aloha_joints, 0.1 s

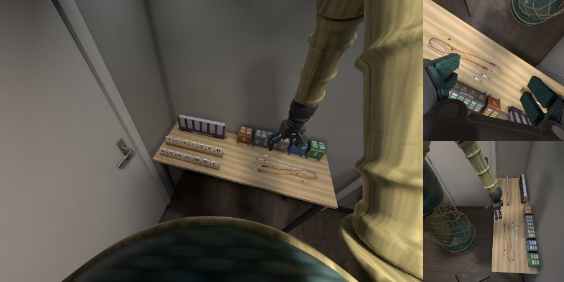R joints 141 -6 -15 122 34 -25 -40, 615 -312 1119, 0 0 -100, 0 100 0, 112. Torso joints 845. Base. Head 2 48. Camera 129 1 1692, 67 2 -74, 3 -100 0
[2.460, -0.100, -0.261, 2.121, 0.593, -0.438, -0.693, 1.00, 0.845, 0.000, 0.000, 0.000, 0.035, 0.838]

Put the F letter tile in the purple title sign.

[2.461, -0.099, -0.260, 2.123, 0.594, -0.436, -0.693, 1.00, 0.845, 0.027, 0.002, 0.120, 0.035, 0.838]
